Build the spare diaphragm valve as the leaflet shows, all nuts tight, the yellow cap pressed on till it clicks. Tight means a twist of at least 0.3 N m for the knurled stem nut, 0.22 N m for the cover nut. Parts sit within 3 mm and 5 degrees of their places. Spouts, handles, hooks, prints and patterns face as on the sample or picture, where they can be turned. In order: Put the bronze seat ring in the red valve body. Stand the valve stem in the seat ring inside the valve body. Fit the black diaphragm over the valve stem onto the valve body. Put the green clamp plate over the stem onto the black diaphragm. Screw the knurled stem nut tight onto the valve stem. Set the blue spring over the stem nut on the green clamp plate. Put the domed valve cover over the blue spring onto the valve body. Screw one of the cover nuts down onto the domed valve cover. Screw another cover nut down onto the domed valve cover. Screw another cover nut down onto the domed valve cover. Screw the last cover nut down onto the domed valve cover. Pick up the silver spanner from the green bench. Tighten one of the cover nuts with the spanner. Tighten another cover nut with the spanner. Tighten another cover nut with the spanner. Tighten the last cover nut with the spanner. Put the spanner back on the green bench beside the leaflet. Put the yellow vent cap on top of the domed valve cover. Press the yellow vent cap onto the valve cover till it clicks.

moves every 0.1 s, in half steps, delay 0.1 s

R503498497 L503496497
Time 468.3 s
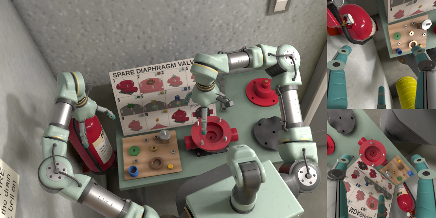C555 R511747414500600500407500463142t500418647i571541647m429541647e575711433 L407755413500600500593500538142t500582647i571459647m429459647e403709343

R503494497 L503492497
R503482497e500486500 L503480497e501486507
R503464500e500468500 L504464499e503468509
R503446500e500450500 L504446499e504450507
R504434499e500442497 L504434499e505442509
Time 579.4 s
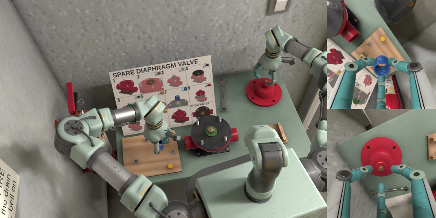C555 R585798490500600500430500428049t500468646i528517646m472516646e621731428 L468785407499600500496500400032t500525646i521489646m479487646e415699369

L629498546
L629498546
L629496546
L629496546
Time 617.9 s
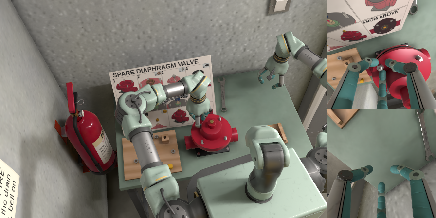C555 R588800485489599502455493589047t500469647i527516646m473516647e630742422 L505795438500600499593500536022t500518647i516492646m479493648e451716398

L476500484i500499500m507499498
L501500460m508499498
L520498442m502499499
L525498448m500499500
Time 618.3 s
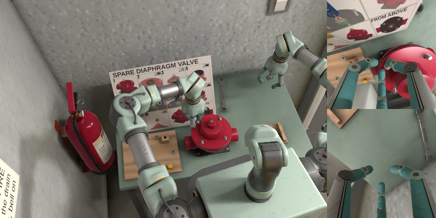C555 R588800485489599501455494589047t500469647i527516646m473516647e630742422 L502795436500600501593499537022t500522648i516491646m485491646e447715397

L526500478t500494498
L528498518
L539500532t500498499
L529498536
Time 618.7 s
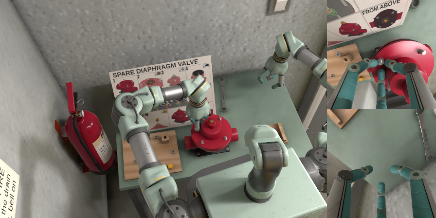C555 R588800485489599502455493589047t500469647i527516646m473516647e630742422 L506796434500600500593500537020t500517646i515487647m485491646e448715397

L499498525t500501500i500505499
L473498509i499506499m499502500
L460498499i500503500
L465498495i500501500m503501499
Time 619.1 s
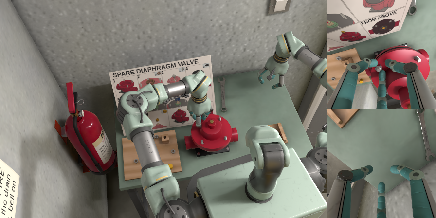C555 R589800485488599502455493589047t500469647i527516646m473516647e630742422 L506795438500600499593500536022t500518646i516490646m480492647e452716399

L476500495m505499499
L489498497m505500499
Lm505500499
Lm502500500
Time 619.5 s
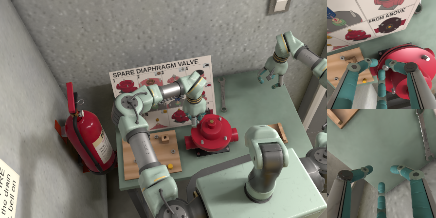C555 R588800485489599502455494589047t500469647i527516646m473516647e630742422 L502796438500600500593500536021t500519646i516491646m484491646e448715397

Lm499500500
hold
L499496496t500502500i502499500m497499500
L497480497t500503500m497499500
L496458496
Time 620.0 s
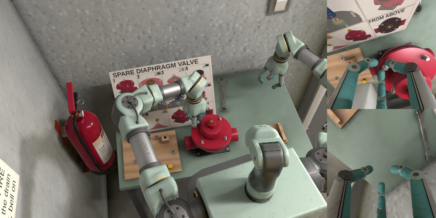C555 R588800485489599502455493589047t500469647i527516646m473516647e630742422 L502796437500600500593500536021t500519646i516491646m484491646e448715397

L482432484500490500500
L461422465500480500500
L432436443500468500500t500499500
L410466426500464500500
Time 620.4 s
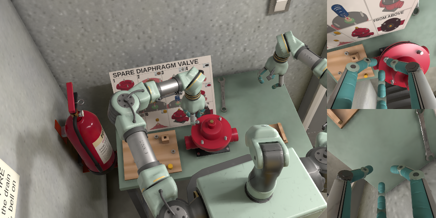C555 R588800485489599501455494589047t500469647i527516646m473516647e630742422 L500787436500600500591500541026t500521646i518490646m482490646e445709395

L400502418500460500500
L404530420500460500500
L424566437499460501500
L449598455497460500500
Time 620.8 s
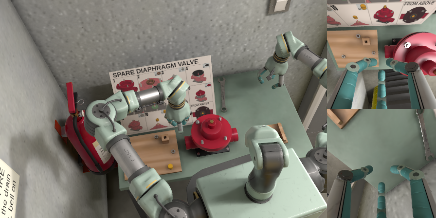C555 R588800485489599502455493589047t500469647i527516646m473516647e630742422 L484784423500600501580500561025t500520646i518490646m482490646e428707384

L472622474497464500500
L485628487500470500500
L493608493501480501500
L496582496
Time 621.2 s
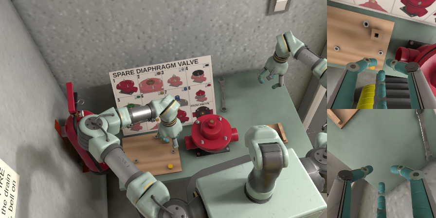C555 R588800485489599502455494589047t500469647i527516646m473516647e630742422 L477803417500600499564501577025t500520646i518490646m482490646e422720381

L499546496
hold
hold
hold
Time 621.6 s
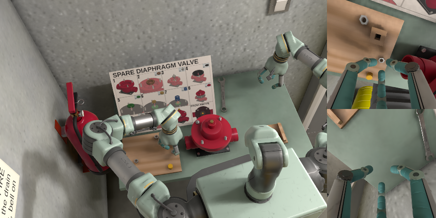C555 R588800485489599502455493589047t500469647i527516646m473516647e630742422 L477815417500600500561501579025t500520646i518490646m482490646e422728382

L499510499500498500500
L499524499
L499532499500496500500
L500528497
L500516497
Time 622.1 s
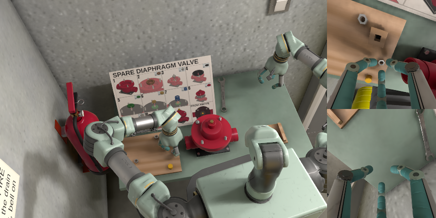C555 R588800485489599502455493589047t500469647i527516646m473516647e630742422 L477818417500600499560501580025t500520646i518490646m482490646e423731382

hold
hold
hold
Lt500497500i497502500m503502500
Lt500496500i496502500m504502500
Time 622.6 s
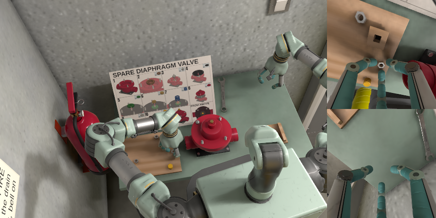C555 R588800485489599502455493589047t500469647i527516646m473516647e630742422 L477820417500600500559501581025t500520646i518490646m482490646e423732382

Lt500496500i496502500m504502500
Lt500496500i496502500m504502500
Lt500496500i496502500m504502500
Lt500496500i496503500m504502500
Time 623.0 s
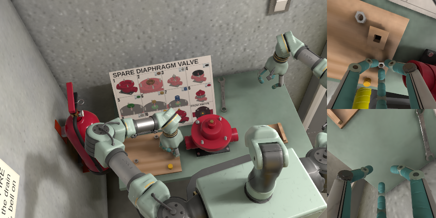C555 R588800485489599502455493589047t500469647i527516646m473516647e630742422 L477820417500600500559501580016t500516646i514492647m486492646e423732382

Lt500496500i496503500m504502500
Lt500496500i498501500m502501500
Lt500499500i497501499m502501499
Lt500497498i493503496m506504496
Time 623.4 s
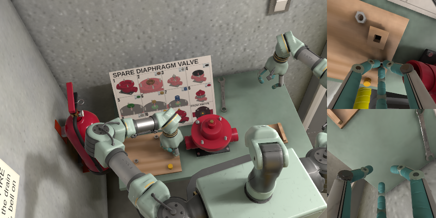C555 R588800485489599502455493589047t500469647i527516646m473516647e630742422 L477820417500600500559501581008t500512647i511494647m489494647e423732382

Lt500496497i492504495m508504495
Lt500495497i492504496m507504496
Lt500496499i493504497m507504497
Lt500495498i492505496m508504496
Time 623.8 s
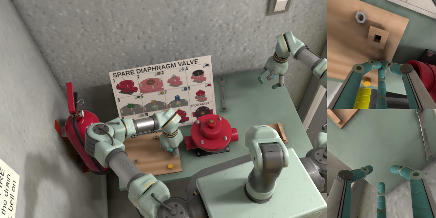C555 R588800485489599502455493589047t500469647i527516646m473516647e630742422 L477820417500600500559501581003t500509645i508496645m491495645e423732382

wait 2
L497492497
L499480499
L499448499
L501416499
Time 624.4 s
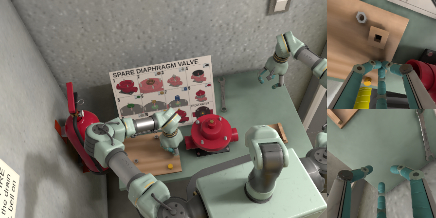C555 R588800485489599502455494589047t500469647i527516646m473516647e630742422 L477819417499600499559501581002t500509646i507496646m491496646e423731382

L501386499
L504374499
L506366500
L511366503
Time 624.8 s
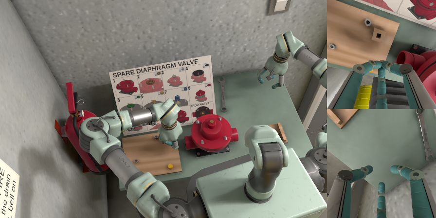C555 R588800485489599502455493589047t500469647i527516646m473516647e630742422 L477806417500600500559500581002t500509646i507496646m491496646e421721381

L518366505499502499500
L529372511
L555396520
L580426532
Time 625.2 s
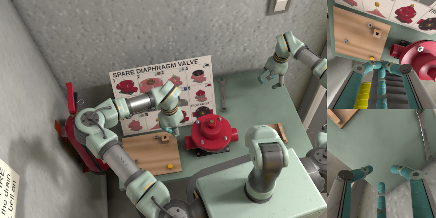C555 R588800485489599502455494589047t500469647i527516646m473516647e630742422 L480780418500600500560500580002t500509646i507496646m491496646e423706380

L605462541
L618484548
L622496550
L622498550
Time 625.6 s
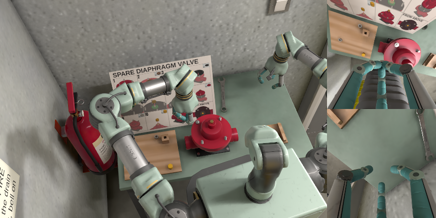C555 R588800485489599502455494589047t500469647i527516646m473516647e630742422 L496770425500600499560501580002t500509646i507496646m491496646e437701388

L620500548501502499500
L618508545
L600540538
L577570529
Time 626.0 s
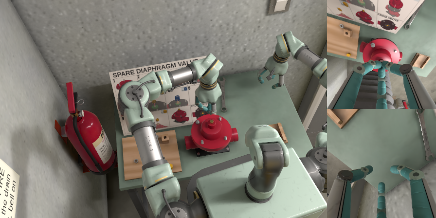C555 R588800485489599502455494589047t500469647i527516646m473516647e630742422 L515771433500600499560501580002t500509646i507496646m491496646e458702398

L542582515
L520568506
L503538500
L497516497
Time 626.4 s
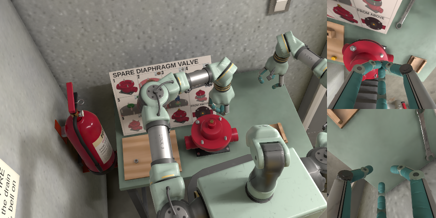C555 R588800485489599502455494589047t500469647i527516646m473516647e630742422 L528783439500600499561501579002t500509646i507496646m491496646e469711402

hold
hold
hold
hold
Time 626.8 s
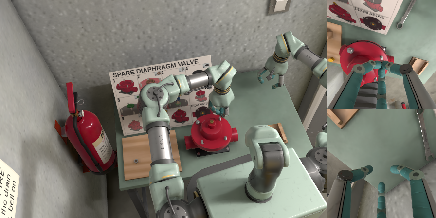C555 R588800485489599502455493589047t500469647i527516646m473516647e630742422 L528786439500600499561500579002t500509646i507496646m491496646e469712403

L497502497
L497506497
L497510494
L497512494
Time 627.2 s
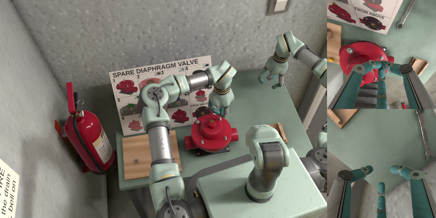C555 R588800485489599502455494589047t500469647i527516646m473516647e630742422 L528786439500600499561500579002t500509646i507496646m491496646e469713403

L497512494
L497512497
L497512497
L497512497
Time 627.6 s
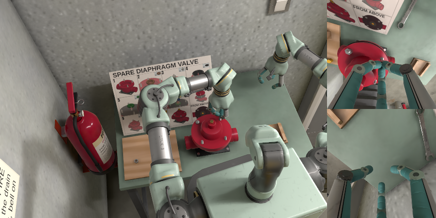C555 R588800485489599502455493589047t500469647i527516646m473516647e630742422 L528789438500600499561500579002t500509646i507496646m491496646e468714403

L497512497
L497512497
L499512499
L500510497
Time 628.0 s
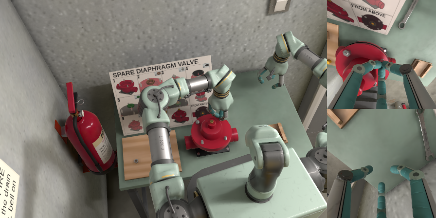C555 R588800485489599502455493589047t500469647i527516646m473516647e630742422 L528791439500600499561500579002t500509646i507496646m491496646e468716403

hold
L499500496
hold
hold
hold
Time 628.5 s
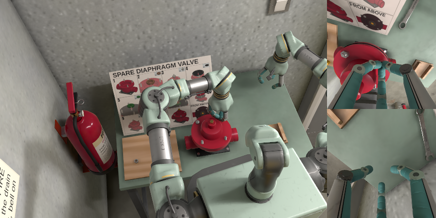C555 R588800485489599502455494589047t500469647i527516646m473516647e630742422 L528793439500600500561500579002t500509646i507496646m491495646e469717403

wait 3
L499498496501500501500
Lt500498498i496502497m505502497
Lt500504500i503498499m498498499
Lt500508501i508495501m494495501
L499502499t500509502i509494502m492495502
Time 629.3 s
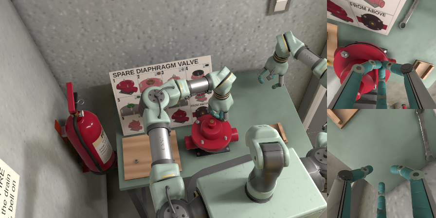C555 R588800485489599502455493589047t500469647i527516646m473516647e630742422 L528793438500600500561500579005t500511645i508496645m491495645e469717403

L499506496m494497502
L503510486t500502500i503498500
L509510478
L513506488
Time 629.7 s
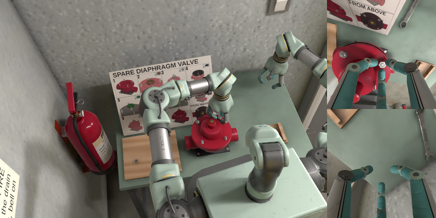C555 R588800485489599502455494589047t500469647i527516646m473516647e630742422 L528795438500600500561500579021t500519647i516491646m484491647e469718403

L515502505
L515500530
L510498543i499502500
L491498528i498506500
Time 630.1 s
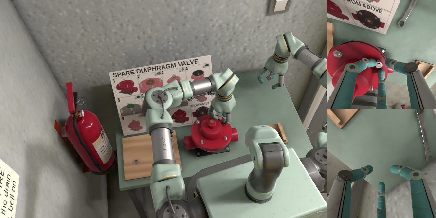C555 R588800485489599502455493589047t500469647i527516646m473516647e630742422 L530795439499600500561500580024t500519646i518486647m484491647e471719404

L469498502i497507499
L448498480i498502499
L445496475
L470496471i500499500m504496499
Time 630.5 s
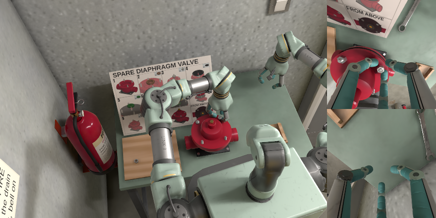C555 R589800485488599501455493589047t500469647i527516646m473516647e630742422 L527795441500600500561500579023t500519646i515492646m477496647e470719403

L504498469m507497498
L533500463m508494498
L543498459m506492500
L537498478t500496499m504493500
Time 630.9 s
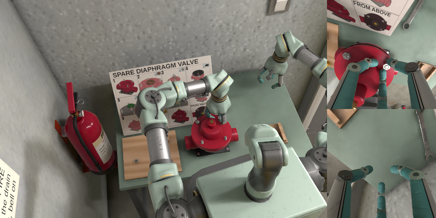C555 R588800485489599501455494589047t500469647i527516646m473516647e630742422 L526795437500600501560500580023t500524648i515491646m485492645e466718403

L521496513t500493498i500499500m499499501
L512496541m498502501
L507498551t500499500i497499499m497502501
L489498532t500501500i498504499
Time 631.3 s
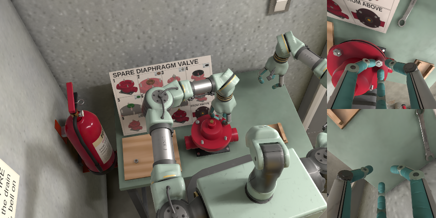C555 R588800484489599502455493589047t500469647i527516646m473516647e630742422 L530795439499600500561501580023t500517646i517484648m485490647e471718404

L469500505i496506498
L450498482i497504499
L445496475i500502500
L470498471i501501500m504498499
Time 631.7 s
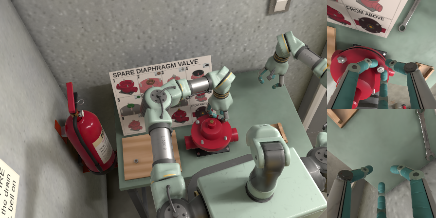C555 R589800485488599501455494589047t500469647i527516646m473516647e630742422 L527795441500600500561500579023t500518646i515491646m477495647e470719403

L504498469m507498498
L533498463m507497498
L543498459m505495500
L537498478t500496499m503493500
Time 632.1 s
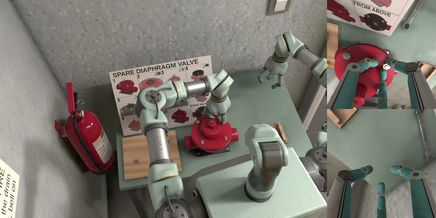C555 R588800485489599501455494589047t500469647i527516646m473516647e630742422 L526795437500600501560500580023t500524648i516491646m485493646e466718403

L522498512t500493498i500499500m500497501
L512498541m498500501
L506498550t500499500i497499500
L489498532t500501500i498504499
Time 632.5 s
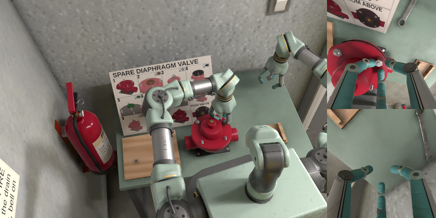C555 R588799484489599502455493589047t500469647i527516646m473516647e630742422 L530795439499600500561501580023t500517646i517484647m485490647e472718404

L470498504i496506498
L450498482i498504499
L445496475i500502500
L470498471m504497499
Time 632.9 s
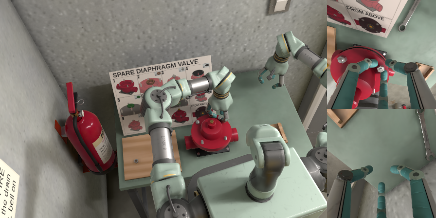C555 R589800485488599501455494589047t500469647i527516646m473516647e630742422 L527795440500600500561500579023t500518646i515491646m477495648e470718403

L504498469i501500500m507498498
L533500463m508494498
L543498459t500499500
L539498477m503493500
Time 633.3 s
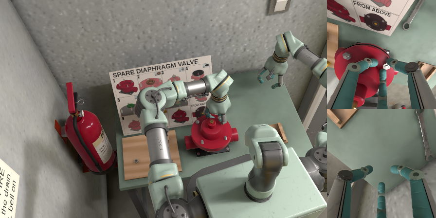C555 R588800485489599501455494589047t500469647i527516646m473516647e630742422 L526795437500600501560500580023t500524648i516491646m485493645e467717403

L521496510t500493498m499498501
L504496530m498501501
L494498534t500499500i496499500
L492500524t500501500
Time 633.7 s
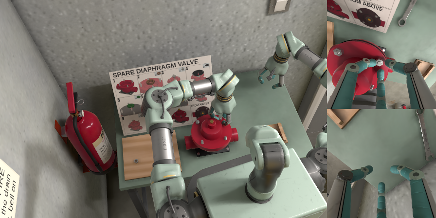C555 R588800485489599502455493589047t500469647i527516646m473516647e630742422 L530795438499600500561500580022t500517646i517487647m485490646e471718404

Li498505499m499501500
hold
Li499503499
hold
